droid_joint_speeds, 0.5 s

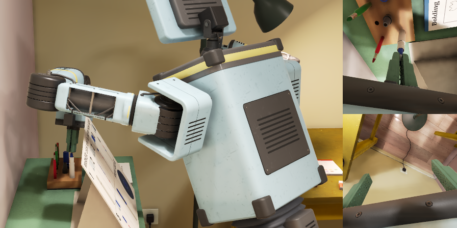R joints 113 74 -78 104 91 -99 30, 461 -441 175, -1 0 -100, 0 100 0, 110. L joints 129 39 -107 102 -84 94 -5, 486 241 132, -11 23 -97, -91 -42 0, 4. Torso joints 405. Base. Camera -867 1301 762, 63 -72 -29, -75 -66 3

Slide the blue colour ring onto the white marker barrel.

[0.00, 0.00, 0.00, 0.00, 0.00, 0.00, 0.00, 0.00, 0.01, -0.01, 0.00, 0.00, 0.01, 0.02, 0.01, 0.76, 0.000, 0.000, 0.000, 0.000]
